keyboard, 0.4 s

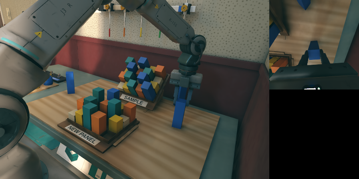R 208 283 590, 0 100 0, 92 0 -39, 37. Base. Camera 408, 3 38 92, 100 -7 0

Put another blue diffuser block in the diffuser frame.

> a48 r40 s20 e2 x15
